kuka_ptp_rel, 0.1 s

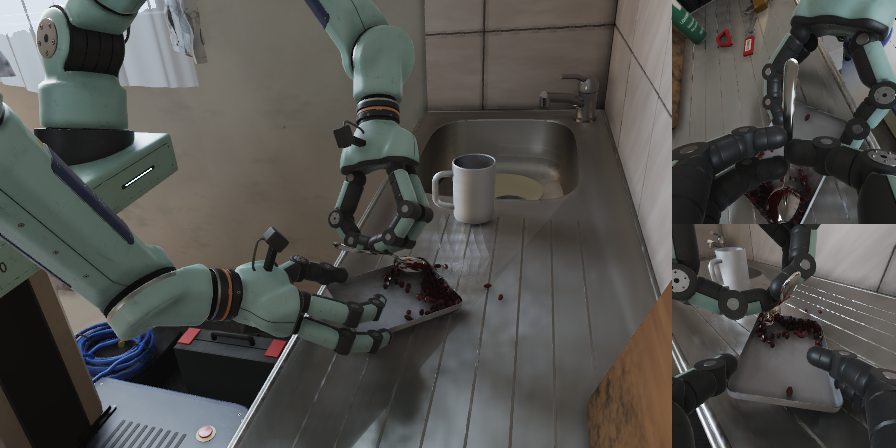R joints 17 57 9 121 119 52 -122, 659 -44 39, 61 67 -43, 71 -70 -7, 86, tips 0 -60 177, 15 32 177, -15 66 177. L joints -17 52 -17 94 42 45 -68, 684 -6 90, 10 -62 -78, -94 20 -28, 0, tips 0 13 159, 15 -6 160, -15 -7 160. Torso joints 540. Camera 865 -605 469, -32 82 -47, 94 31 -11

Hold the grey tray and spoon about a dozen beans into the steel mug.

R: GRIP(70.9)
L: PTP_REL {A1 0.10, A2 -0.02, A3 0.05, A4 0.10, A5 0.05, A6 -0.07, A7 -0.13}
L: GRIP(0.5)
